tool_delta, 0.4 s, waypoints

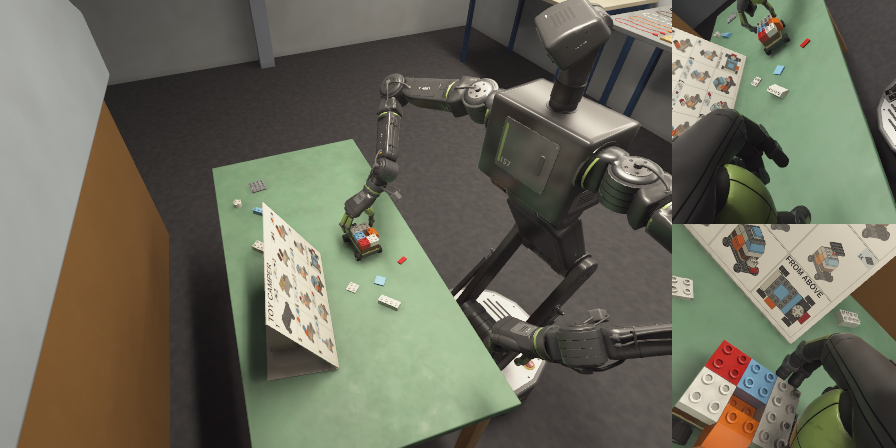R 29 954 964, 1 100 1, -91 1 -41, 65, tips 16 3 124, 23 84 125, 7 83 125, -10 43 56, -22 42 51. L 336 832 440, 0 100 1, 57 1 -83, 25, tips 16 -19 124, 15 -74 125, 6 -44 74, -10 -40 66, -22 -39 59. Base. Camera 1773, -3 69 72, 100 5 0

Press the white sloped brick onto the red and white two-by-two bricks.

R504501473500500500509t499498500i500508500m500508500r500497507l500498506 L500501500499500500499t500500500i500501500m500500500r500500500l500500500 B500501500
